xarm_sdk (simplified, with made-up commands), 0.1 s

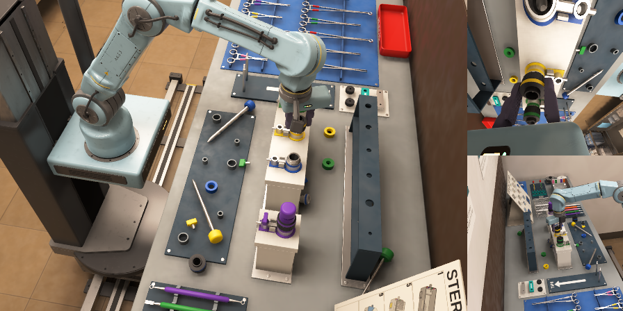R 596 -102 162, 1 -1 -100, -93 -37 0, 35. Base. Camera 606 -826 917, -12 62 -77, 98 19 0
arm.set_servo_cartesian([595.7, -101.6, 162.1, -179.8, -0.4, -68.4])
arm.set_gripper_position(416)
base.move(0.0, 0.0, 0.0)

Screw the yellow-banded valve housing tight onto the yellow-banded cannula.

arm.set_servo_cartesian([594.6, -94.0, 160.1, -179.8, -0.4, -92.7])
arm.set_gripper_position(2)
base.move(0.0, -0.1, 0.0)
